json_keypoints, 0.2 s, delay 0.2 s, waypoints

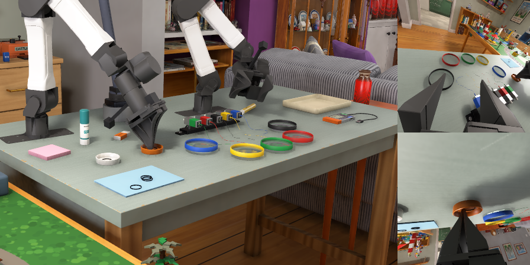R 349 -111 18, 53 29 -80, -46 89 1, 1. L 276 357 129, 87 -38 -31, -35 -92 15, 75. Camera 1563 -916 474, -75 60 -27, 61 79 4
{"right": {"points": [285.5, -145.3, 113.2, 354.2, -120.2, 17.4, 344.6, -101.8, 17.6]}, "left": {"points": [171.9, 403.0, 166.4, 259.6, 313.3, 135.9, 293.0, 401.1, 121.6]}}

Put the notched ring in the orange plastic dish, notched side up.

{"right": {"points": [286.2, -145.1, 113.6, 357.4, -126.2, 17.3, 341.5, -95.7, 17.7]}, "left": {"points": [171.9, 403.0, 166.4, 259.6, 313.4, 135.8, 292.9, 401.2, 121.6]}}
